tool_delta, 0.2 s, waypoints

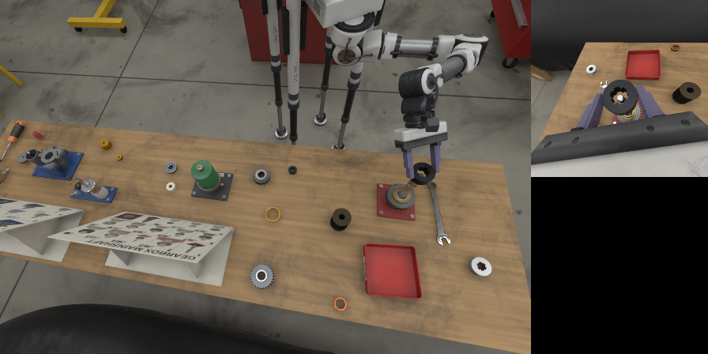R 348 682 314, 16 65 -75, -98 1 -20, 57. Base. Camera 1715, -9 90 42, 99 10 0

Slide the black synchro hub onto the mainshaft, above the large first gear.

R484499516500500500490
